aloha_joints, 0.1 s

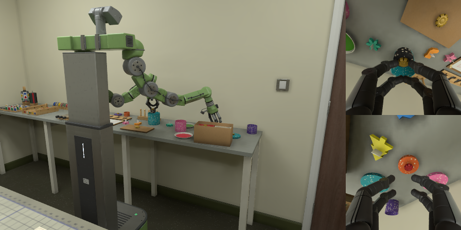R joints 34 33 19 49 145 96 76, 603 -577 83, 25 -28 -93, 75 66 0, 34, tips 19 -25 146, 18 25 146, -18 25 146, -18 -25 146. L joints -39 17 30 78 97 149 83, 533 -54 172, 34 17 -92, -44 90 0, 19, tips 18 17 145, 18 -18 146, -18 -5 142, -18 5 141. Torso joints 746. Base. Camera -1112 -1058 544, 87 44 -22, 45 -89 0
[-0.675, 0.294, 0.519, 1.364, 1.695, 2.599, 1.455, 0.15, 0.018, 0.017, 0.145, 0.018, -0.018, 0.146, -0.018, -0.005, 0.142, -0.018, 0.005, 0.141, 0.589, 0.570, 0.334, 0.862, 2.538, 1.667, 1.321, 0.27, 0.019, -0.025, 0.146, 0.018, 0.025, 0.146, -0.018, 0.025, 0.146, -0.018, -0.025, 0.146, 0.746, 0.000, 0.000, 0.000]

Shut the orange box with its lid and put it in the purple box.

[-0.675, 0.293, 0.521, 1.365, 1.693, 2.601, 1.454, 0.03, 0.018, -0.009, 0.133, 0.019, 0.019, 0.126, -0.018, 0.017, 0.129, -0.018, -0.016, 0.129, 0.566, 0.662, 0.216, 0.760, 2.589, 1.506, 1.432, 0.27, 0.019, -0.026, 0.146, 0.018, 0.025, 0.146, -0.018, 0.025, 0.147, -0.018, -0.025, 0.146, 0.746, 0.000, 0.000, 0.000]
